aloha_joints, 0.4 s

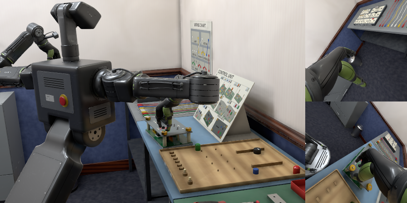R joints 106 84 -115 135 103 -49 -31, 303 -213 106, 0 0 -100, 28 96 0, 24, tips 15 22 125, 14 77 126, 6 43 74, -10 40 66, -21 39 59. L joints 107 104 -64 117 86 -99 29, 299 501 321, 0 0 -100, -94 -35 1, 96, tips 15 12 123, 21 -106 124, 4 -106 125, -13 -107 122, -28 -104 102. Torso joints 358. Base. Camera -821 -1066 579, 75 61 -25, 62 -78 -5
[1.871, 1.816, -1.115, 2.043, 1.504, -1.722, 0.512, 1.00, 0.015, 0.012, 0.123, 0.021, -0.106, 0.124, 0.004, -0.106, 0.125, -0.013, -0.107, 0.122, -0.028, -0.104, 0.102, 1.857, 1.466, -2.015, 2.359, 1.798, -0.852, -0.537, 0.25, 0.015, 0.022, 0.125, 0.014, 0.077, 0.126, 0.006, 0.043, 0.074, -0.010, 0.040, 0.066, -0.021, 0.039, 0.059, 0.358, 0.000, 0.000, 0.000]

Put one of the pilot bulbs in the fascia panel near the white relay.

[1.871, 1.816, -1.115, 2.042, 1.504, -1.722, 0.512, 1.00, 0.015, 0.012, 0.123, 0.021, -0.106, 0.124, 0.004, -0.106, 0.125, -0.013, -0.107, 0.122, -0.028, -0.104, 0.102, 1.919, 1.738, -1.952, 2.353, 2.016, -1.169, -0.938, 0.12, 0.015, 0.030, 0.124, 0.015, 0.066, 0.126, 0.006, 0.043, 0.074, -0.010, 0.040, 0.066, -0.021, 0.040, 0.059, 0.358, 0.000, 0.000, 0.000]
